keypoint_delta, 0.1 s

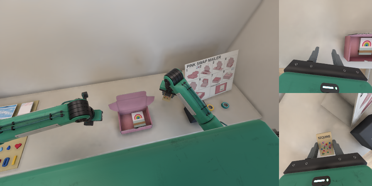R 185 634 429, 9 98 18, 91 -1 -41, 48. L -240 616 256, -4 97 24, 100 4 4, 45. Base. Head -12 55. Camera 1547, 0 82 57, 100 0 0

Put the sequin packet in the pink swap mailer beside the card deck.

R505501469497501490489501515 L500500500500500500500500500 B500500500
